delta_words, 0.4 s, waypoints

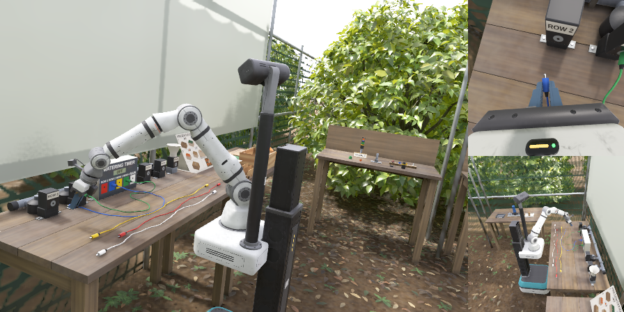R -572 537 1302, -44 90 5, 9 -1 100, 12. Base. Camera 620, 2 21 98, 99 -11 0

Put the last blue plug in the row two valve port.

R left 39 down 10 away 17 cw 17 close 12 B500500500
